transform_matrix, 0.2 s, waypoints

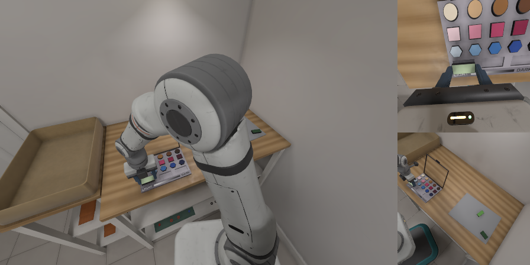R 336 336 840, 0 1 -100, 31 -95 -1, 55. Base. Camera 6 142 1408, 72 -7 -69, -9 -100 0
matrix: 0.952 0.308 -0.001 0.336 0.308 -0.952 0.005 0.336 0.001 -0.005 -1.000 0.840; gripper: 0.055
base: 0.000 0.000 0.000

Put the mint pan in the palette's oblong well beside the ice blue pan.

matrix: 0.949 0.316 -0.002 0.338 0.316 -0.949 0.008 0.336 0.001 -0.009 -1.000 0.830; gripper: 0.050
base: 0.000 0.000 0.001
